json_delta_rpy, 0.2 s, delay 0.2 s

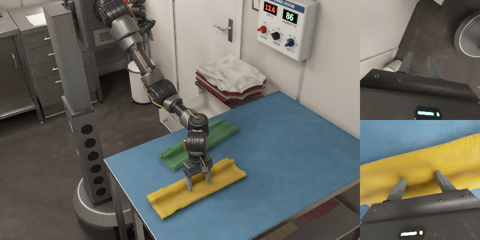R 154 -777 846, 0 -7 -100, -100 -5 1, 76. L 454 340 980, 26 0 -97, -91 -34 -24, 38. Base. Camera -402 -1751 1959, 36 73 -58, 88 -47 -4

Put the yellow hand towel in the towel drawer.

{"right": {"position": {"x": -0.2, "y": -0.2, "z": -3.2}, "grip": 0.66}}
